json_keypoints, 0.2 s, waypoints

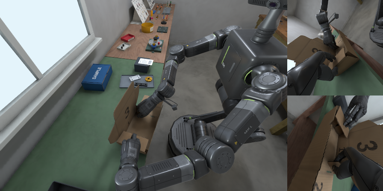R 524 190 830, 42 -25 -87, 53 85 2, 0, tips 14 42 120, 18 54 124, 7 53 122, -10 43 56, -22 41 51. L 544 422 873, 32 -27 -91, 16 96 -23, 33, tips 18 -51 118, 24 -100 125, 7 -99 125, -10 -40 66, -21 -39 60. Base. Camera 457 626 1489, 8 -66 -74, -99 -12 0
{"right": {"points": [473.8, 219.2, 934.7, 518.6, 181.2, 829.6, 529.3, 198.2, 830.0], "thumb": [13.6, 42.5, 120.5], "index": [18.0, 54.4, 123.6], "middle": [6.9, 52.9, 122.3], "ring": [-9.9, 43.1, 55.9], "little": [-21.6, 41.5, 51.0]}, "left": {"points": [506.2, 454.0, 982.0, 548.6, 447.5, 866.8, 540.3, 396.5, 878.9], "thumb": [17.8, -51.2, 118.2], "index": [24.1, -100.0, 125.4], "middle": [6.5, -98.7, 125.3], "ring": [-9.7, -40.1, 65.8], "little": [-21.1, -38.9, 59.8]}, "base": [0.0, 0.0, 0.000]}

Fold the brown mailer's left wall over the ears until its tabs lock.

{"right": {"points": [475.8, 216.6, 924.9, 519.2, 177.9, 819.5, 530.0, 194.7, 819.6], "thumb": [19.8, 72.8, 103.2], "index": [20.0, 37.0, 114.9], "middle": [4.7, 37.9, 113.7], "ring": [-10.1, 43.3, 55.7], "little": [-21.2, 41.5, 51.0]}, "left": {"points": [506.6, 454.0, 982.1, 549.0, 447.1, 867.1, 540.8, 397.1, 878.8], "thumb": [15.8, -49.7, 121.2], "index": [24.4, -96.2, 125.9], "middle": [6.5, -98.5, 125.3], "ring": [-9.8, -40.7, 65.2], "little": [-20.8, -38.8, 59.8]}}
